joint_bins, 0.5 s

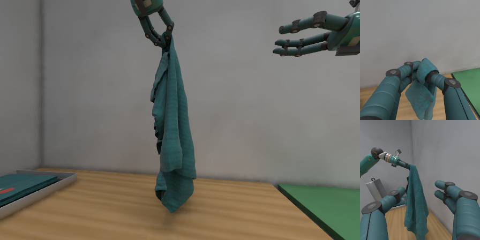R joints 25 60 31 108 118 -51 61, 460 -345 526, 66 73 19, 74 -67 0, 60, tips 0 -39 145, 12 38 147, -12 38 147. L joints 120 39 -65 66 -100 57 -62, 639 -55 592, 76 -49 -44, -55 -83 -3, 0, tips 0 11 146, 12 -5 148, -12 -6 148. Torso joints 487. Base. Head -12 0. Camera 196 -18 318, 98 -21 0, -21 -98 0

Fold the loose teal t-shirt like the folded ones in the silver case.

128 128 128 128 128 128 128 122 128 128 128 128 128 128 128 128 128 148 113 103 128 85 160 207 0 128 128 128 128 128 128 128 128 128 128 128 128 128 128 128
